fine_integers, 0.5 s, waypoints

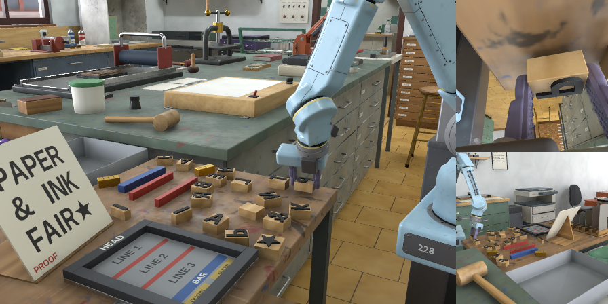R 208 -292 28, -33 -8 -94, 26 -97 -1, 41. Base. Camera 1044 132 388, -74 -60 -30, -63 78 0
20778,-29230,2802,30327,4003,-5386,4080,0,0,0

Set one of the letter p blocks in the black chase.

27807,-30821,6447,30340,3867,-5360,3503,-11,0,0
